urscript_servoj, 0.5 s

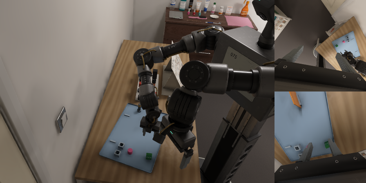R joints 71 23 -107 94 -66 -19 118, 453 -177 916, -1 0 -100, -66 75 0, 52. L joints 126 9 -127 72 -74 43 147, 609 177 1338, 0 0 -100, 0 -100 0, 110. Torso joints 937. Base. Camera 929 482 1952, -37 -65 -66, -89 46 5
servoj([1.2371, 0.4088, -1.8735, 1.6447, -1.1605, -0.3284, 2.0649]) # right
rq_move(135) # right
servoj([2.2031, 0.1632, -2.2183, 1.2533, -1.2836, 0.7499, 2.5620]) # left
rq_move(0) # left
set_torso([0.937])
set_base([0.000, 0.000, 0.0000])

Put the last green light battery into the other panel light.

servoj([1.1865, 0.1908, -1.9530, 1.3180, -1.0333, -0.2547, 1.7040]) # right
servoj([2.2026, 0.1617, -2.2176, 1.2530, -1.2837, 0.7501, 2.5633]) # left
